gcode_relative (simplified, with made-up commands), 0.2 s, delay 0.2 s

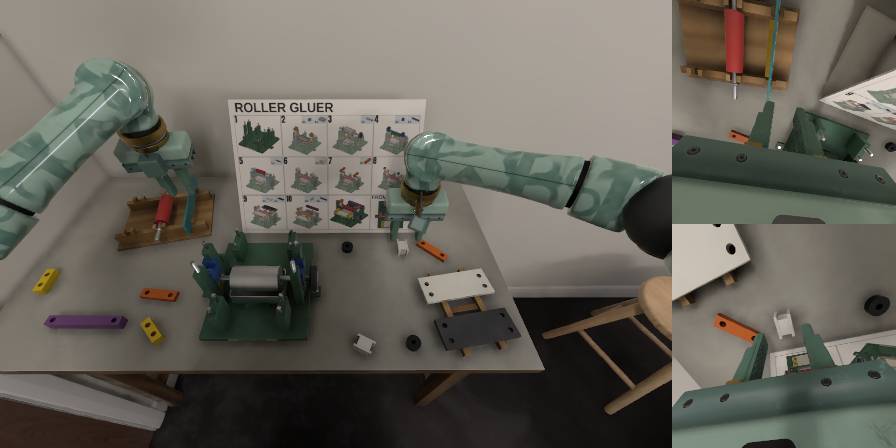R 555 -155 55, 0 0 -100, 0 100 0, 44. L 600 316 153, 11 2 -99, 15 -99 0, 26. Base. Head 0 49. Camera 167 0 536, 66 0 -75, 0 -100 0

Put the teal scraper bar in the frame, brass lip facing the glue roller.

T2 G91 G1 X26.6 Y14.1 Z-19.5 A-0.2 B-1.4 C1.5 S25.6
